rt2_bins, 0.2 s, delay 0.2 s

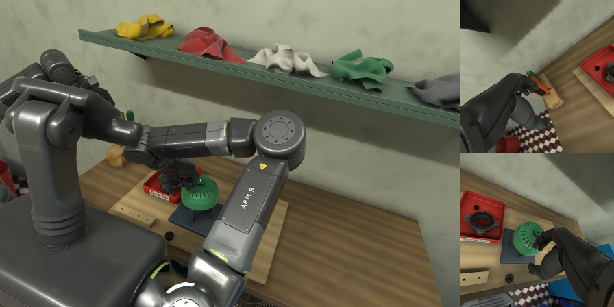R 376 -6 185, 1 0 -100, 88 -47 1, 37, tips 15 21 124, 24 72 125, 6 73 125, -10 40 66, -21 39 60. L 500 378 254, 0 0 -100, -100 0 0, 69, tips 15 -5 124, 21 -89 125, 5 -89 125, -12 -89 122, -27 -91 109. Base. Camera -126 -300 711, 79 24 -56, 36 -93 11

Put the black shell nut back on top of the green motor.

0 118 130 95 127 129 114 157 128 128 128 128 128 128 128 128 128 128 128 128 128 128 128 128 128 128 128 128 128 70 128 128 128 128 128 128 128 128 128 128 128 128 128 128 128 128 128 128
